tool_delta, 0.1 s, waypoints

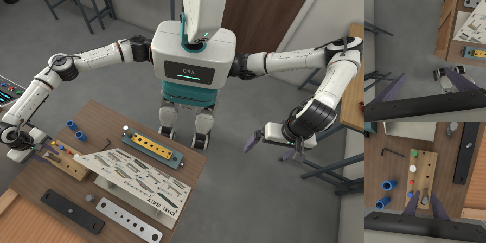R -561 819 253, 0 100 0, -46 0 -89, 37. L 320 612 213, 0 100 0, -98 0 19, 128. Base. Camera 910, 3 88 48, 100 -4 0

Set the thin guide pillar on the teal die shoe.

R500501501498500500463 L500499500 B500500500
